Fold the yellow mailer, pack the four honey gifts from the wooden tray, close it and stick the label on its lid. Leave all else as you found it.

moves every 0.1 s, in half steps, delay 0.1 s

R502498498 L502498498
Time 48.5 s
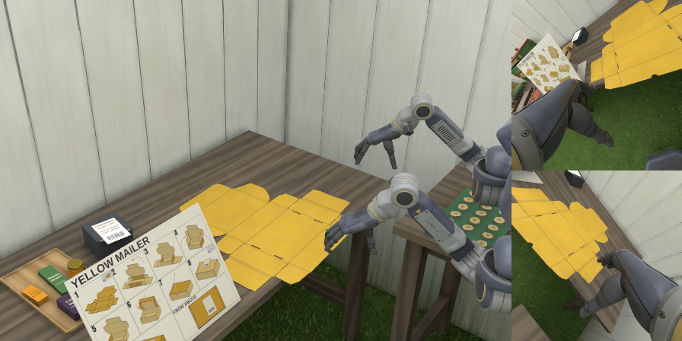C530 R598722646500600500405500530096t515488623i521606624m504606625r487607622l472604602e682720643 L565734553500600500595500470096t515512623i521394624m504394625r487393622l472396602e644736538

R502494498 L502496498
R500486496e500488500 L500486498e500488500
R500474496e500476500 L500474496e500474500
R502462496e500466500 L502462496e500464500
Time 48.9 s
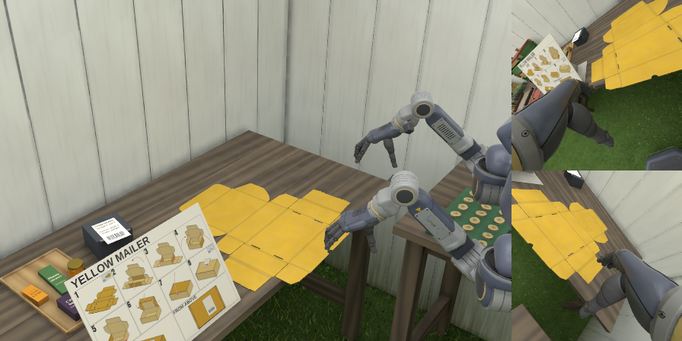C530 R598720646500600500405500530096t515488623i521606624m504606625r487607622l472604602e682719643 L565732554500600500595500470096t515512623i521394624m504394625r487393622l472396602e644735538

R502452498e498458502 L502454498e498458502
R500446498e496452502 L502448498e498452504
R500450498e498454502 L500450496e498452502
R502456496e500458500 L500456496e500456500
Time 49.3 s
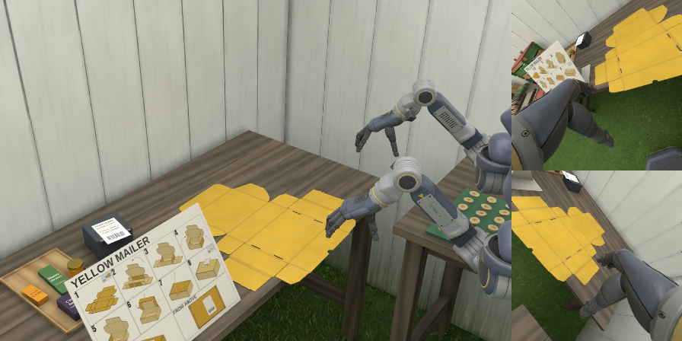C530 R598709646500600500405500530096t515488623i521606624m504606625r487607622l472604602e681709643 L565722554500600500595500470096t515512623i521394624m504394625r487393622l472396602e644726538

R502458496e502460498 L502460498e500460500
R502458498e500460500 L502460498e500462500
R502462498e500464500 L502462498e500462500
R500462496e500464500 L500462496e500462500
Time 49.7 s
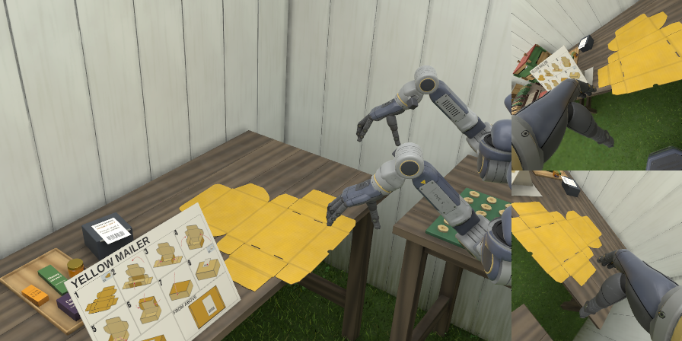C530 R598700646500600500405500530096t515488623i521606624m504606625r487607622l472604602e681700643 L565713554500600500595500470096t515512623i521394624m504394625r487393622l472396602e643716538

R500460496e500462500 L500460496e500460500
R502458498e500462500 L500460496e500460500
R502460498e500464500 L502462498e500462498
R502458496e500462500 L502460498e500462498
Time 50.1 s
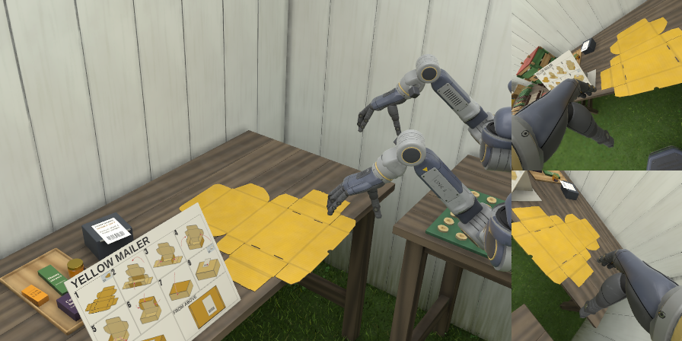C530 R598691646500600500405500530096t515488623i521606624m504606625r487607622l472604602e681691643 L565704553500600500595500470096t515512623i521394624m504394625r487393622l472396602e643707538

R502456496e500458500 L502456498e500458500
R502458498e500460500 L502458496e500458500
R500466498e502466498 L502466496e502464496
R500478496e504476496 L500478496e502474494
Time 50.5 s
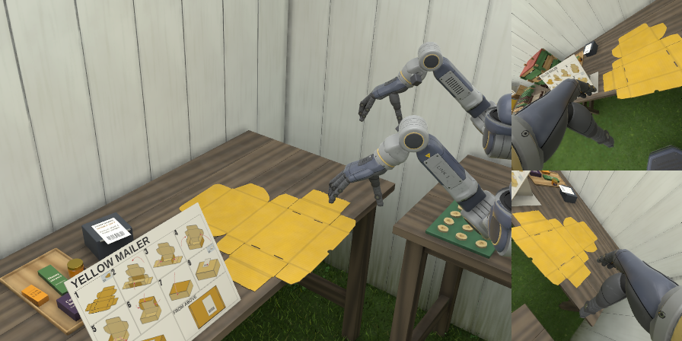C530 R598683646500600500405500530096t515488623i521606624m504606625r487607622l472604602e681682643 L565695554500600500595500470096t515512623i521394624m504394625r487393622l472396602e644698538

R502488496 L500490498
L502496498
hold
hold
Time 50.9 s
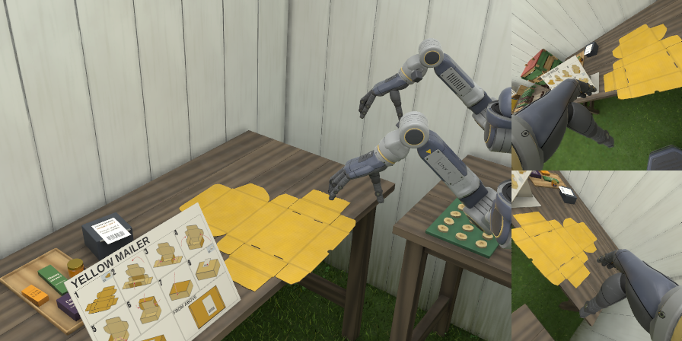C530 R598681646500600500405500530096t515488623i521606624m504606625r487607622l472604602e682679643 L565693553500600500595500470096t515512623i521394624m504394625r487393622l472396602e644695538

hold
hold
B505500492
B513501477
R498500500 B523501460
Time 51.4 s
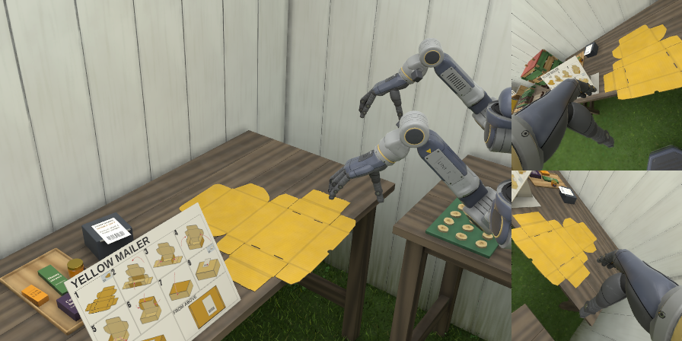C530 R599680646500600500405500531096t515488623i521606624m504606625r487607622l472604602e682679643 L565693554500600500595500469096t515512623i521394624m504394625r487393622l472396602e643695538

B531500447
B537500439
B539500435
B539500435
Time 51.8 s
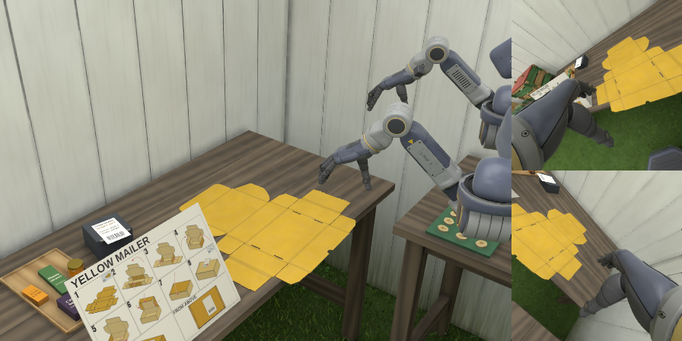C530 R607681659500600500411500545096t515488623i521606624m504606625r487607622l472604602e689679643 L560693573500600500589500455096t515512623i521394624m504394625r487393622l472396602e635695545

B535500441
B528500451
B519500466
B510500482
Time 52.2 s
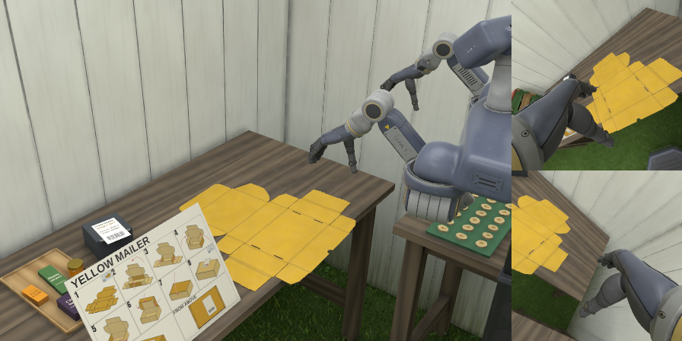C530 R618681674500600499420500560096t515488623i521606624m504606625r487607622l472604602e697679642 L557693597500600499580499440096t515512623i521394624m504394625r487393622l472396602e626695555

hold
hold
hold
hold
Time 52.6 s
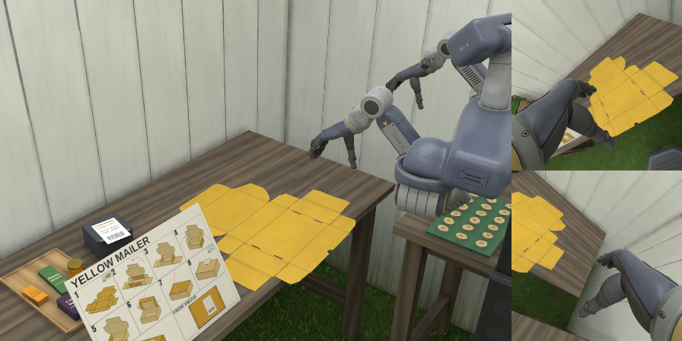C530 R622680675500600500422500563096t515488623i521606624m504606625r487607622l472604602e699679641 L558693601500600500578500437096t515512623i521394624m504394625r487393622l472396602e625695557

hold
hold
hold
hold
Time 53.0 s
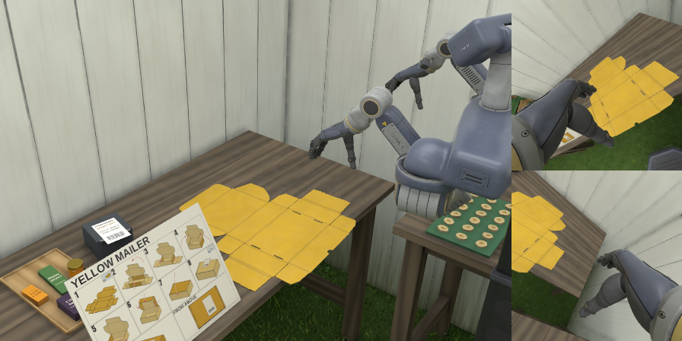C530 R621681675500600500422500563096t515488623i521606624m504606625r487607622l472604602e698679642 L557693601500600500578500437096t515512623i521394624m504394625r487393622l472396602e625695557

hold
hold
Lm500502500
Li498500500m500519499r500511501l500502501
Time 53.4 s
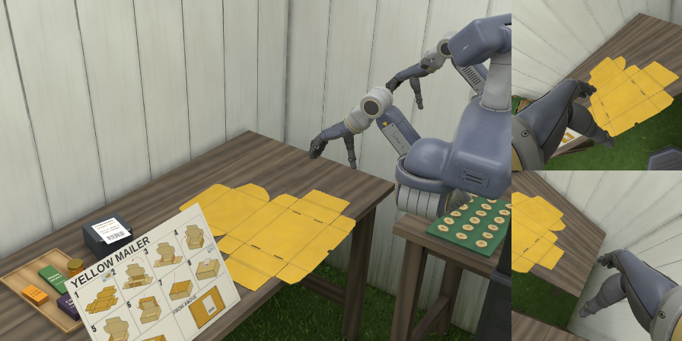C530 R621681675500600500422500563096t515488623i521606624m504606625r487607622l472604602e698679642 L557693601500600500578500437096t515512623i521394624m504394625r487393622l472396602e625695557

Li496500500m500544485r500542494l502524507
Li495500500m501554462r502563467l506554496
Lm502539457r503549448l507560468
Li498500500m502516470r502521458l505537455
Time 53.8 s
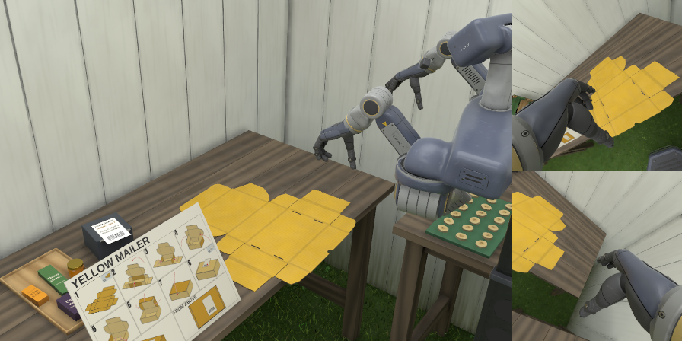C530 R621681675500600500422500563096t515488623i521606624m504606625r487607622l472604602e698679642 L557693601500600500578500437075t515512623i517395624m505448598r489451601l476440605e625695557

Lm501504488l501510466
Lm500501494
Lm500500496r500500498l500498495
Rm500498500 Lr500500498l500499497
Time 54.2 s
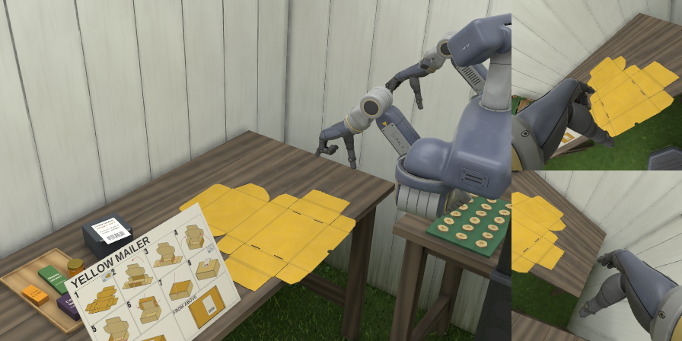C530 R621681675500600500422500563096t515488623i521606624m504606625r487607622l472604602e698679642 L557693601500600500578500437072t515512623i515394624m506457576r490460570l478462562e625695557

Ri498500500m500481499r500489501l500498501 Lr500500498l501500498
Ri496500500m500456485r500458494l502476507 Lr500500498
Ri495500500m502446462r502437467l506446496 Lr500500498
Rm502461457r503451448l507440468
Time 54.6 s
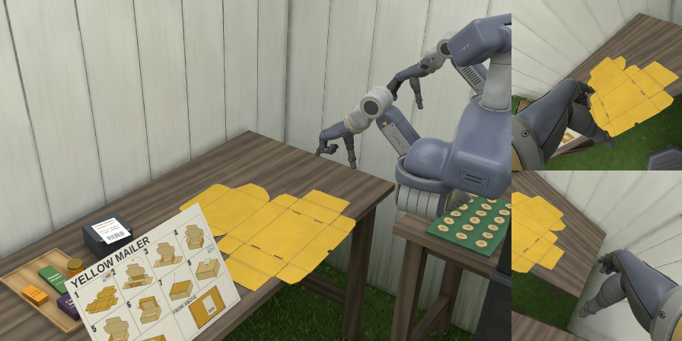C530 R621681675500600500422500563085t515488623i518605624m504571616r487575619l473588608e698679642 L557693601500600500578500437072t515512623i515394624m506456575r490460568l479461560e625695557

Ri498500500m502484470l505463455 Lr500499499
Rl501490466
Rm500499494
Rm500500496r500500498l500502495
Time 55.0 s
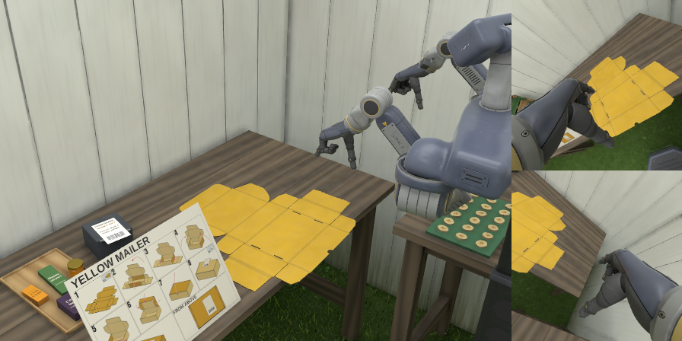C530 R621681675500600500422500563072t515488623i515605624m506544578r490539571l479538564e698679642 L557693601500600500578500437072t515512623i515394624m506456575r490460566l479461560e625695557

Rm500500497r500501496l501501497 L498498498
Rr500501496 L496496502502500502500
Rr500500498l500500499 L489492509504502504500e484502507
Rr500500499 L481486517506502504500e471508512
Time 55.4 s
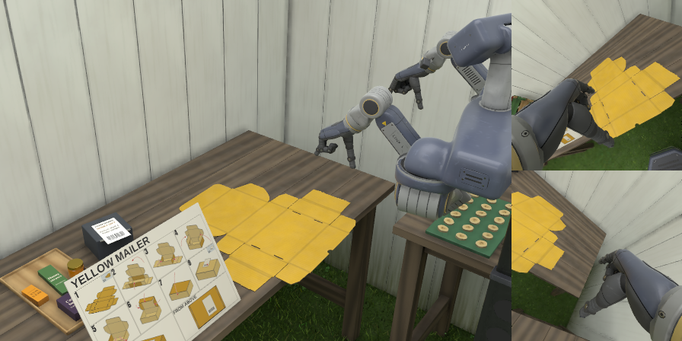C530 R621681675500600500422500563072t515488623i515606624m506544574r490540567l479539560e698679642 L557693602499600500578501437072t515512623i515394624m506456575r490460566l479461560e624695558

L471482522508502506500e463510516
L464480530509504511500e455512515
L460478534509506513500e445514515
L456478537507506512500e435514516
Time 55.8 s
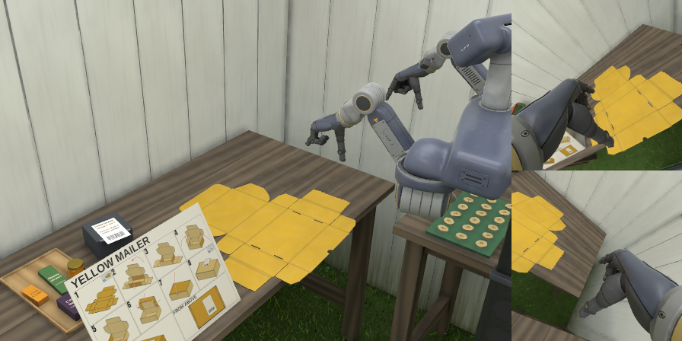C530 R621681675500600500422500563072t515488623i515606624m506544574r490540566l479539560e698679642 L549689608493600506576509435072t515512623i515394624m506456575r490460566l479461560e617697561

L450482537507506512500e427516513
L444488537507508512500e419518509
L440494534503508510500e414518503
L438506530501508510500e410518494
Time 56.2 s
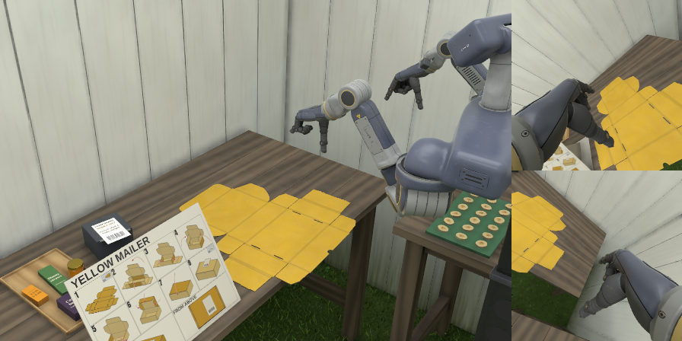C530 R621681675500600500422500563072t515488623i515606624m506544574r490540566l479539560e698679642 L537685617484598510571519432072t515512623i515394624m506456575r490460566l479461560e601701563

L434520526498508508500e409522486
L433532518496508504500e407520480
L431546510494508500500e410520470
L430560500492506498500e414520463
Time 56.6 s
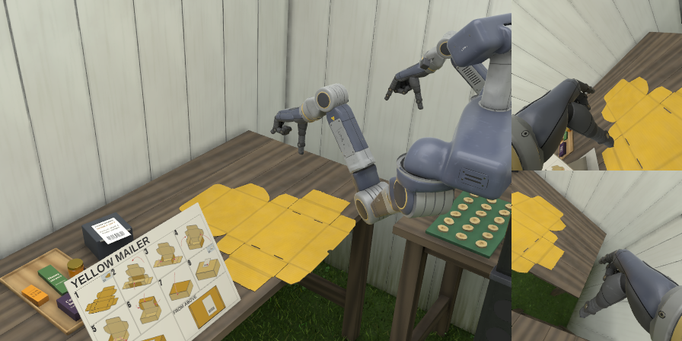C530 R621681675500600500422500563072t515488623i515606624m506544574r490540566l479539560e698679641 L522691623480598508566519427072t515512623i515394624m506456575r490460566l479461560e580705561

L431572488488504493500e419520455
L433578478489502489500e425516451
L436584468489498485500e433516448
L443588458489496483500e441516446
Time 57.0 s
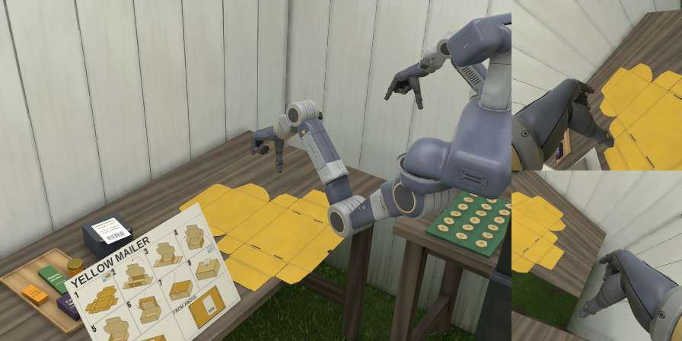C530 R621681675500600500422500563072t515488623i515606624m506544574r490540566l479539560e699679641 L507708620487599499565508424072t515512623i515394624m506456575r490460566l479461560e562709551

L449586451489496483500e449514447
L455582449491496483500e459512447
L461576447493494482500e467508452
L469568448493492484500e473506458
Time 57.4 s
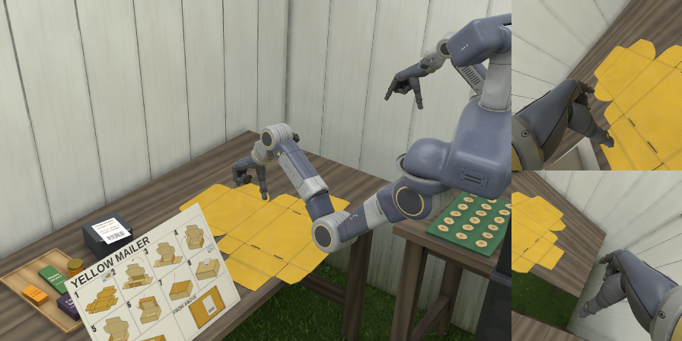C530 R621681675500600500422500563072t515488623i515606624m506544574r490540566l479539560e699679641 L497727610500600491568493427072t515512623i515394624m506456575r490460566l479461560e551712539

L477558454495492486500e478506463
L484544461497494488500e484506471
L490532469497496490500e487504479
L493522480e493500488
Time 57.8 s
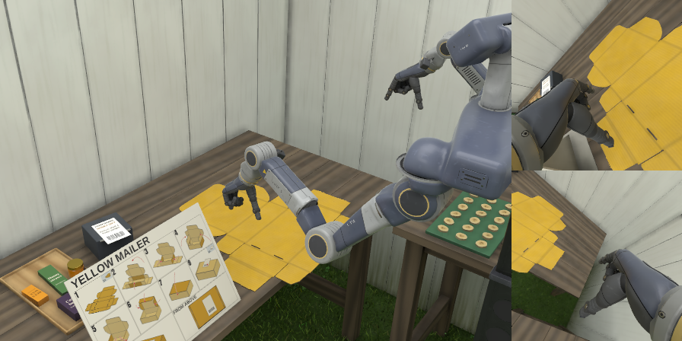C530 R621681675500600500422500563072t515488623i515606624m506544574r490540566l479539560e699679641 L493739600512598487570483431072t515512623i515394624m506456575r490460566l479461560e546714531

L497508490500498498500e496498494
Le498498500
L500498496500500500500
L500498498
L500498498
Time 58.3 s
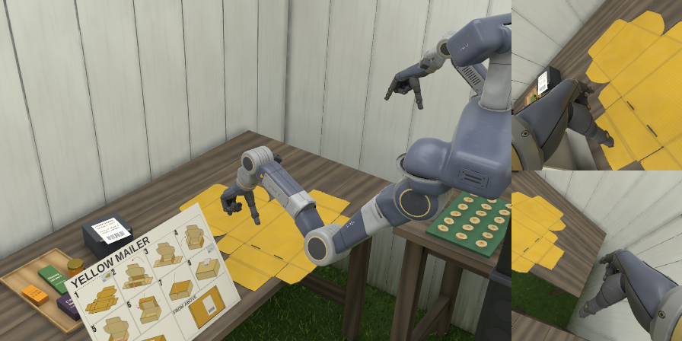C530 R621681675500600500422500563072t515488623i515606624m506544574r490540566l479539560e699679641 L492741599514598487570481432072t515512623i515394624m506456575r490460566l479461560e546714529

hold
hold
L502498494
hold
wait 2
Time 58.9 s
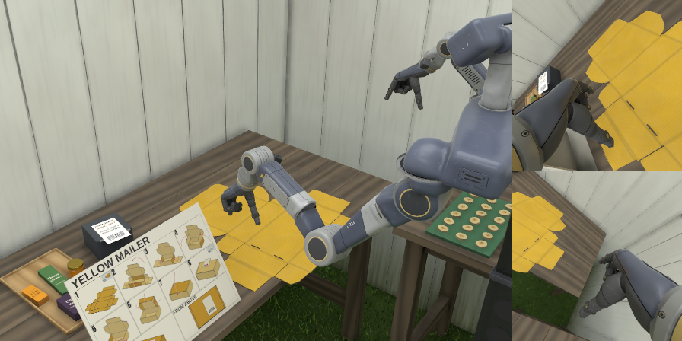C530 R621681675500600500422500563072t515488623i515606624m506544574r490540566l479539560e699679641 L492741598514598487570481432072t515512623i515394624m506456575r490460566l479461560e546714529

R468534502498496498500t500508502i500492502 L493508490t500492502i500508502
R435570506498494496500t500512502i500489502 L485518483t500488502i500511502
R423584507498492494500t500511501i500488501 L481524481t500489501i500512501
R425584507498492496500t500509498i500489494e455528515 L481524481t500491498i500511494
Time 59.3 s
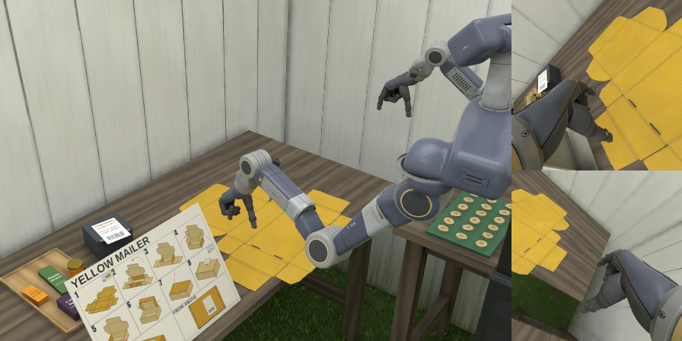C530 R612691676502600498420503560057t515497625i515596626m506544574r490540566l479539560e694683643 L490743596514598487570481431057t515503625i515404626m506456575r490460566l479461560e546715528

R427582507498492496500t500509493i500490490e455524515 L483524479t500491493i500510490
R427580507498492496500t500511487i501488483e449524515 L483522479t500489487i501512483
R427582507498494496500t500511484i500493489e445524513 L483522479t500489484i500507489
R425582507498494496500t500505491i500497493e443522512 L483522481t500495491i500503493
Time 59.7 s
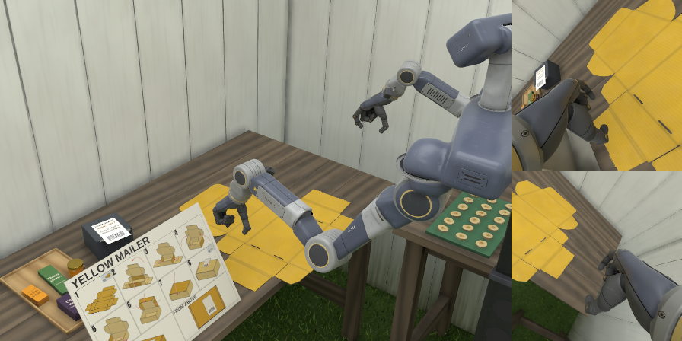C530 R596709679506600496417508555035t516511615i516579611m506544574r490540566l479539560e684688646 L486749592514598487570481431035t516489615i516421611m506456575r490460566l479461560e546716525

R425582507498492496500t499501497i499501500e439520512 L483522481t499499497i499499500
R427582507498492496500t500504499i501496499m500500499r500500499l500500499e437518510 L483524481t500496499i501504499m500500498r500500499l500499499
R427580509498492496500t500502498i500499499m501500500r499500500l501500500 L483524481t500498498i500501499m500500499l500499500
R425580509498494496500t501505499i501496499m500500499r500500499l500500499 L485524481t501495499i501504499m500500499r500500499l500500499
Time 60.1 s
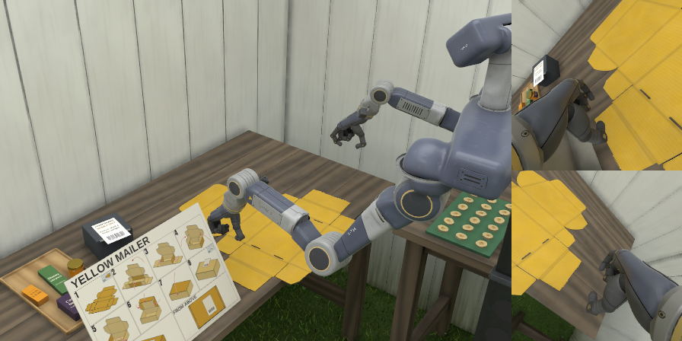C530 R580728681511599494414512550029t515516608i516576608m506544574r490540566l479539559e671693649 L482754589514598487570481431029t515484608i516424608m506456574r490460566l479461559e546717523

R425582509498494498500t501500499i500501500m500500501r500500501l500500501 L485524483t501500499i500499500m500500501r500500501l500500501
R427582507498492498500i500501500 L487526485i500499500
R427582509498492496500e416502497 L489526487
R429582510498494496500e410498492 L491530489
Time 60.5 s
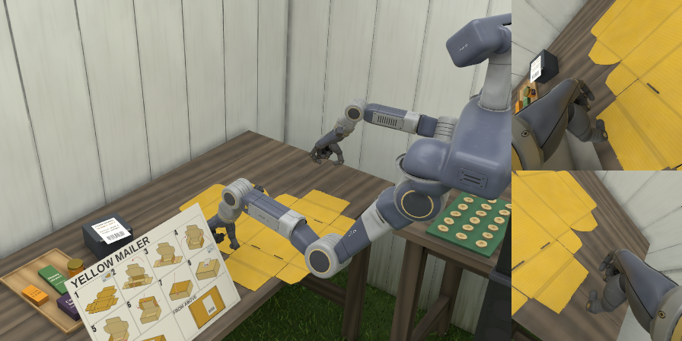C530 R565744683514599493412516545027t516517607i516576608m506544574r490540566l478539560e655696649 L479759586514598487570481431027t516482607i516424608m506456574r490460566l479461560e546717522

R439588508500496498500r500500499l500500499e415504485 L494530494r500500499
R455588507500496500500 L498530496
R478558505 L500520498
R494524502
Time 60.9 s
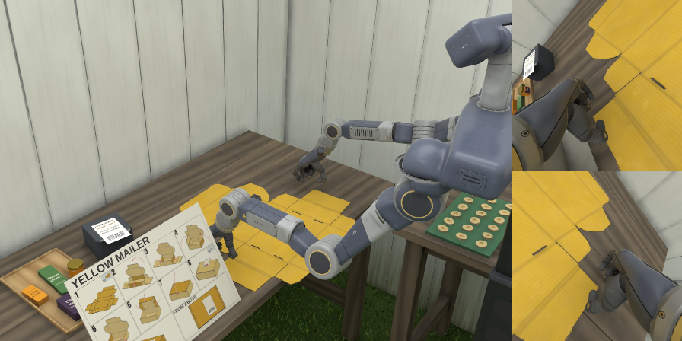C530 R551766685518598492411520540028t516517607i516577608m506544575r490540566l478539559e637697646 L477767585514598487570481432028t516483607i516423608m506456574r490460566l479461560e546718521

hold
hold
L502500498
hold
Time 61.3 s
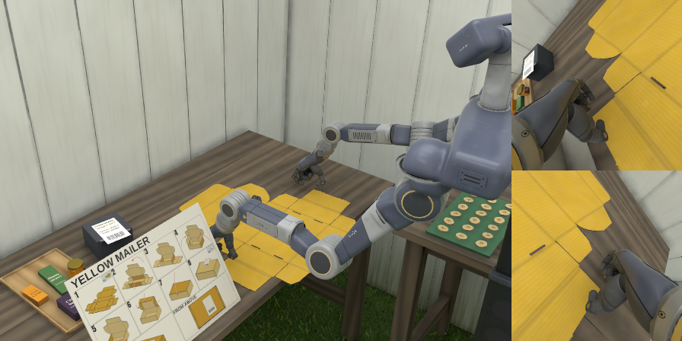C530 R551767685517598492411519541028t516517607i516577608m506544575r490540566l478539559e635697645 L477767585514598487570481431028t516483607i516423608m506456574r490460566l479461560e546718522

hold
hold
hold
R502496496
hold
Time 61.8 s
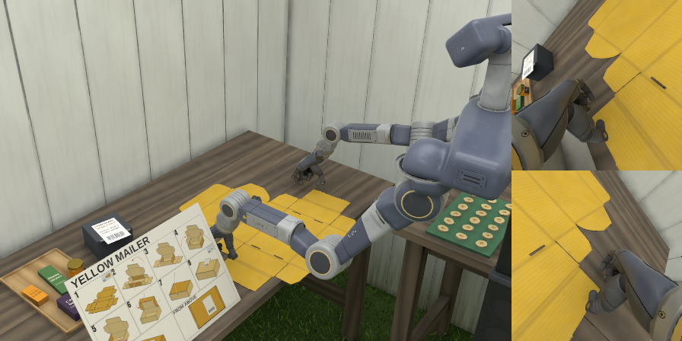C530 R551767685517598492411519541028t516517607i516577608m506544575r490540566l478539559e635697645 L477768585514598487570481432028t516483607i516423608m506456574r490460566l479461560e546718522

hold
hold
R502516496 L502516498
R502532496 L502532498
R502534498 L502532498
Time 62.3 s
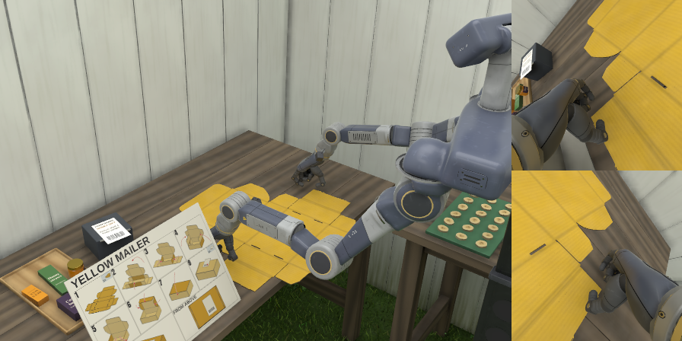C530 R551770685517598492411519541028t516517607i516577608m506544575r490540566l478539559e634698645 L477770585514598487570481432028t516483607i516423608m506456574r490460566l479461560e546718522

R502526500 L500524498
R502518498 L502518498
R502510498 L502510498
L502504498
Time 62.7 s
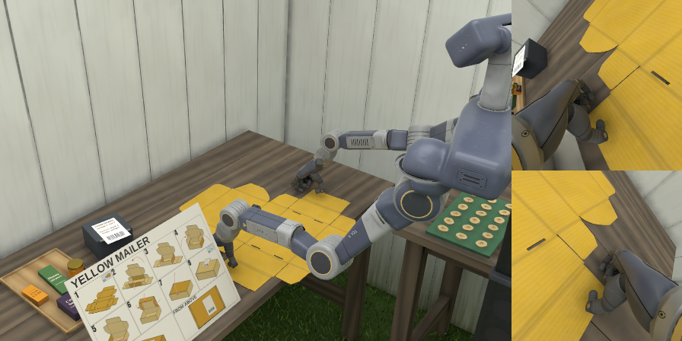C530 R551776685517598492411519541028t516517607i516577608m506544575r490540566l478539559e632700643 L477775585514598487570481432028t516483607i516423608m506456574r490460566l479461560e547718522

hold
R502498496
hold
R502498498
hold
L502500498
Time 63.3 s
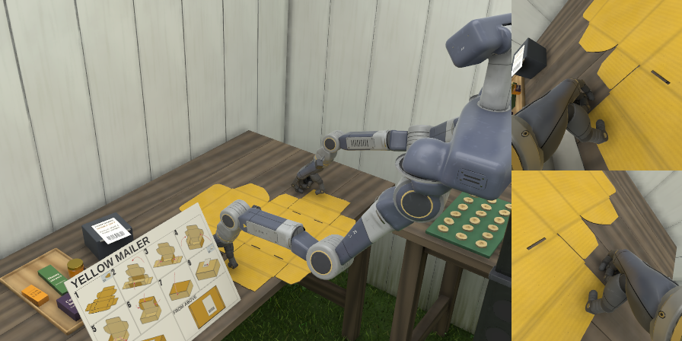C530 R551776685517598492411519541028t516517607i516577608m506544575r490540566l478539559e632700642 L477776585514598487570481432028t516483607i516423608m506456574r490460566l479461560e547718522

R502502498 L502504498
R502506498 L502508498
R502506496
hold
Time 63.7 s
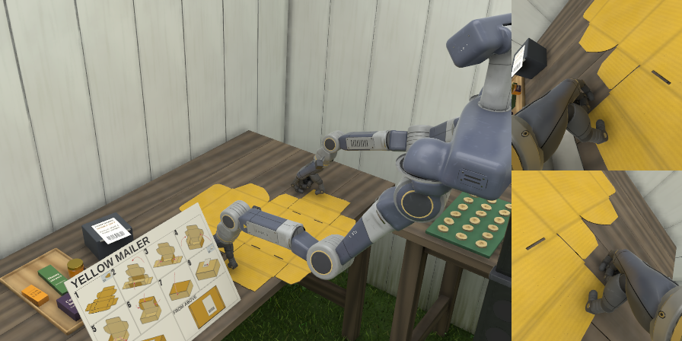C530 R551776685517598492411518541028t516517607i516576607m506544575r490540566l478539559e631700642 L477776585513598487570482431028t516483607i516424607m506456574r490460566l479461560e547718522

hold
R506500494 L506502496
R513496491i500502501 L513496491
R534496476 L529496480498502498500i500499501
R557496461500502498500e574522505 L544498469500504500500
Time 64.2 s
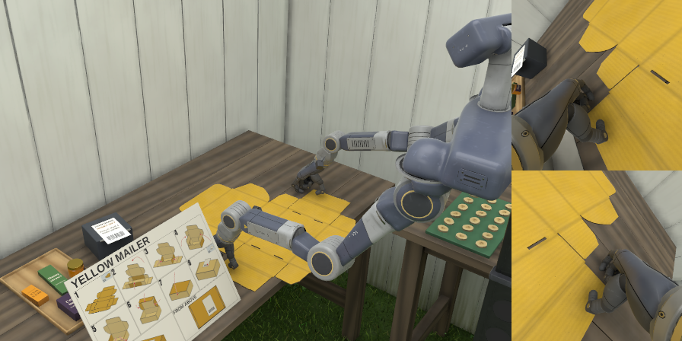C530 R552776684517598492411518541028t516517607i516577607m506544575r490540566l478539559e633701642 L478776584513598487570481431028t516483607i516423607m506456574r490460566l479461560e548719521

R567496454500504498500e582524497 L550498465500504500500
R567498452500504500500i500499500e577528489 L552498465500504498500
R563500454498504500500e571528480 L550498465500504498500
R557500457498504500500e562524478 L544500469500504500500
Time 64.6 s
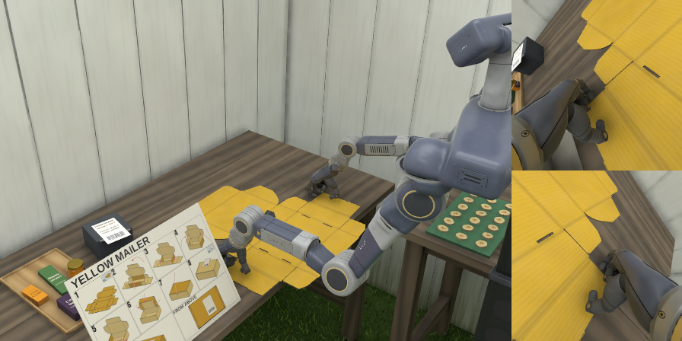C530 R565776675517598493412518543029t516517607i516578608m506544575r490540566l478539559e652707642 L488776578513598487568481430029t516483607i516422608m506456574r490460566l479461560e557726514

R536498474e535514486 L527500480
R511496491500498500500 L508498495500504500500
R482484503500484504500 L491484515504516502500
R464472506501466510500 L484472531508528506500
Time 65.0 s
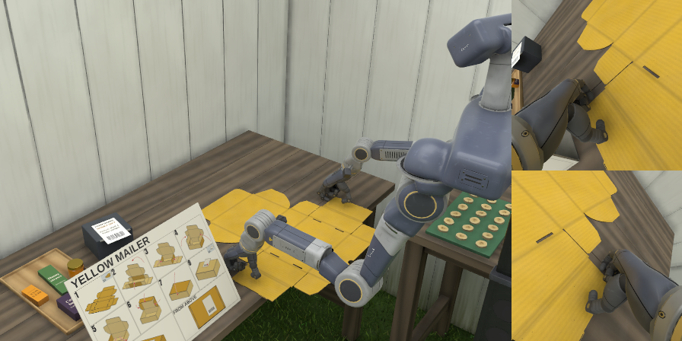C530 R573775670516598492412518544028t516517607i516577608m506544575r490540566l478539559e661710638 L494776573512598487567482428029t516483607i516422608m506456574r490460566l479461560e563729511

R460476501503454516500 L486478535513538511500
R464490496503450518500 L494490534515544511500
R468496494503448518500 L496496534517546513500
R466498494503446520500 L496498534517546513500
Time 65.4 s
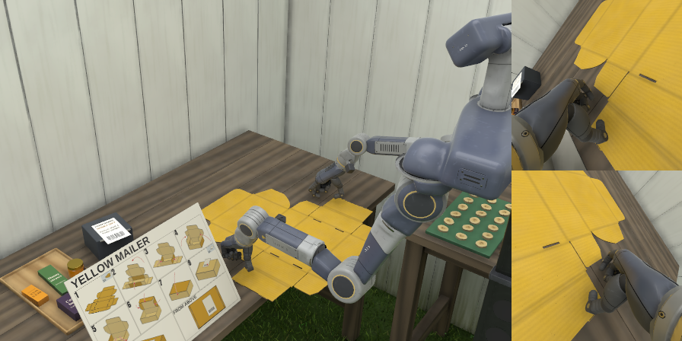C530 R565772671510599496402510519028t516517607i516577608m506544575r490540566l478539559e657708641 L491772580504600491549490413029t516483607i516422608m506456574r490460566l479461560e559727512

R466498494503446520500 L494498534515546513500
R466500494503446520500 L494498534515546513500
R466500494503444518500 L496500532517548513500
R468498494503448518500 L496500530517544511500
